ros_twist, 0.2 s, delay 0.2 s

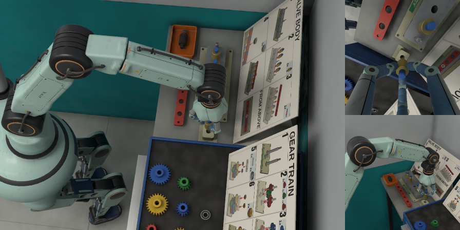R 453 -236 105, 0 0 -100, 87 -50 0, 21, tips 0 -19 146, 16 9 146, -17 10 146. Base. Camera 170 -748 1458, 13 39 -91, 92 -40 -4

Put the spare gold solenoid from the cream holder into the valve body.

twist: {linear: {x: 0.071, y: 0.126, z: 0.131}, angular: {x: 0.00, y: 0.00, z: 0.00}}
gripper: {position: 0.007}
thumb: {thumb_x: 0.000, thumb_y: 0.000, thumb_z: 0.000}
index: {index_x: 0.000, index_y: 0.000, index_z: 0.000}
middle: {middle_x: 0.000, middle_y: 0.000, middle_z: 0.000}
cmd_vel: {linear: {x: 0.000, y: 0.000}, angular: {z: 0.00}}
